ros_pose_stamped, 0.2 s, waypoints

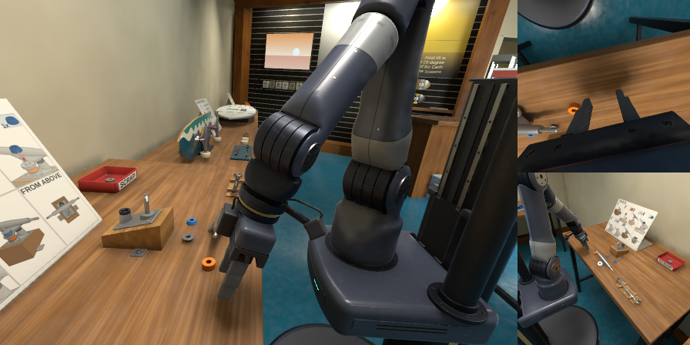R 354 204 42, 32 4 -95, -12 99 0, 44. Base. Camera 319 515 323, -1 -95 -33, -100 -2 7
pose: {position: {x: 0.3545, y: 0.2044, z: 0.0417}, orientation: {x: -0.058, y: 0.985, z: 0.010, w: 0.162}}
gripper: {position: 0.0437}
base: {forward: 0.0000, left: 0.0000, turn_left: 0.000}

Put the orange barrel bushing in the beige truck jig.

pose: {position: {x: 0.3581, y: 0.1985, z: 0.0424}, orientation: {x: -0.016, y: 0.987, z: -0.002, w: 0.160}}
gripper: {position: 0.0397}
base: {forward: 0.0001, left: -0.0002, turn_left: 0.000}
